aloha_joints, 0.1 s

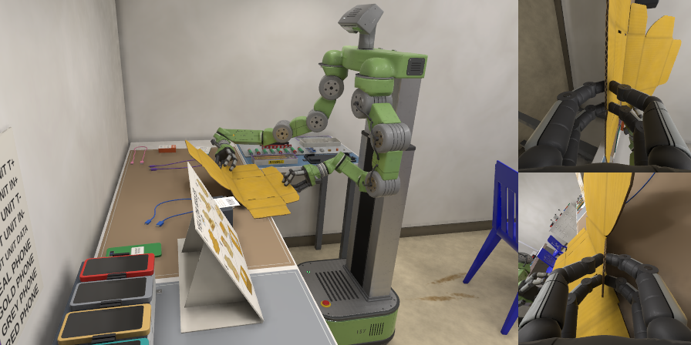R joints 22 18 37 33 121 -137 84, 570 -150 843, 4 94 -33, 74 -25 -62, 0, tips 19 -6 143, 18 7 143, -18 4 142, -18 -8 145. L joints -84 -56 46 102 -36 -102 -63, 333 20 816, 93 -1 -38, 38 0 93, 0, tips 19 11 144, 18 -1 144, -18 -1 143, -18 12 145. Torso joints 615. Base. Camera 780 1527 1464, -20 -91 -35, -98 20 3
[-1.463, -0.975, 0.805, 1.778, -0.632, -1.772, -1.095, 0.00, 0.019, 0.011, 0.144, 0.018, -0.001, 0.144, -0.018, -0.001, 0.143, -0.018, 0.012, 0.145, 0.378, 0.315, 0.644, 0.575, 2.106, -2.384, 1.465, 0.00, 0.019, -0.006, 0.143, 0.018, 0.007, 0.143, -0.018, 0.004, 0.142, -0.018, -0.008, 0.145, 0.615, 0.000, 0.000, 0.000]

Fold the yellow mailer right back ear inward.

[-1.458, -0.974, 0.806, 1.778, -0.636, -1.766, -1.102, 0.00, 0.019, -0.009, 0.133, 0.018, 0.028, 0.124, -0.018, 0.025, 0.124, -0.018, -0.018, 0.128, 0.389, 0.241, 0.661, 0.665, 2.125, -2.373, 1.313, 0.00, 0.018, 0.009, 0.134, 0.018, -0.020, 0.127, -0.018, -0.019, 0.128, -0.018, 0.022, 0.125, 0.615, 0.000, 0.000, 0.000]
